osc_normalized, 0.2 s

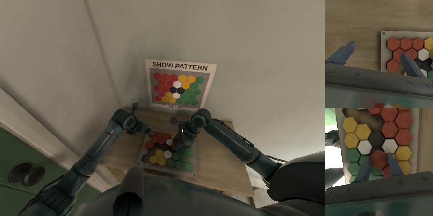R 396 -143 72, 8 38 -92, 98 -22 0, 39. L 504 18 86, 37 -25 -89, -56 -83 0, 110. Base. Head -11 44. Camera 110 -16 606, 71 -14 -69, -20 -98 0

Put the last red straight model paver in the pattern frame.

[-0.035, 0.258, -0.001, 0.000, 0.001, 0.140, 0.47, 0.153, 0.080, 0.013, -0.004, -0.008, 0.211, -0.99, 0.000, 0.000, 0.000, 0.000, 0.000]
